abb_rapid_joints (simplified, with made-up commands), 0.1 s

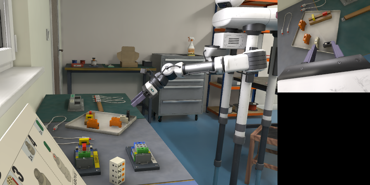R joints -108 100 97 130 120 40 -46, 667 274 93, 72 10 -68, 12 -99 -2, 49. Torso joints 579. Base. Camera 586 1443 396, 5 -98 -21, -100 -6 3
MoveAbsJ [-107.8,99.9,97.2,130.1,120.3,40.0,-46.1], v10, fine, tool0;
g_MoveTo 49.3;
Set_torso [579.4];
Set_base [0.0,0.0,0.0];

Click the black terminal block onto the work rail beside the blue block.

MoveAbsJ [-106.3,99.8,98.3,129.2,118.2,37.8,-42.6], v100, fine, tool0;
